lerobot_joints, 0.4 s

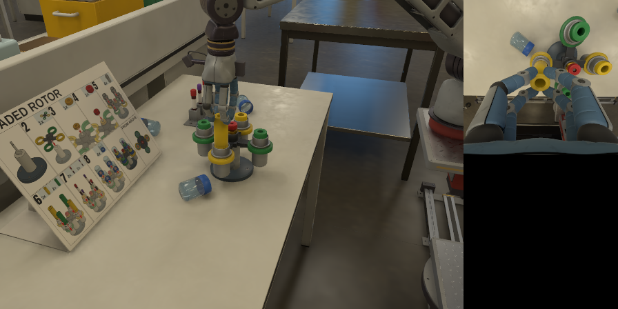R joints -34 48 57 0 73 124, 891 400 202, 1 1 -100, 0 -100 -1, 8, tips 19 -12 145, 18 12 146, -18 10 145, -18 -12 145. Torso joints 385. Base. Camera 615 1180 601, 26 -81 -52, -95 -30 0
{"j1.pos": -33.7, "j2.pos": 48.4, "j3.pos": 57.3, "j4.pos": 0.0, "j5.pos": 73.4, "j6.pos": 123.7, "grip.pos": 6, "thumb_x.pos": 19.1, "thumb_y.pos": -11.8, "thumb_z.pos": 145.3, "index_x.pos": 18.4, "index_y.pos": 12.1, "index_z.pos": 145.6, "middle_x.pos": -18.4, "middle_y.pos": 10.0, "middle_z.pos": 145.3, "ring_x.pos": -18.4, "ring_y.pos": -11.6, "ring_z.pos": 145.5, "t1.pos": 384.9, "forward.pos": 0.0, "left.pos": 0.0, "turn_left.pos": 0.0}

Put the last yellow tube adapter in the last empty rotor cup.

{"j1.pos": -33.6, "j2.pos": 50.2, "j3.pos": 61.2, "j4.pos": 0.0, "j5.pos": 67.6, "j6.pos": 123.6, "grip.pos": 0, "thumb_x.pos": 17.4, "thumb_y.pos": -0.1, "thumb_z.pos": 139.7, "index_x.pos": 20.4, "index_y.pos": -6.9, "index_z.pos": 136.6, "middle_x.pos": -16.4, "middle_y.pos": -3.3, "middle_z.pos": 139.3, "ring_x.pos": -16.4, "ring_y.pos": 5.3, "ring_z.pos": 137.6, "t1.pos": 384.9, "forward.pos": 0.0, "left.pos": 0.2, "turn_left.pos": 0.0}
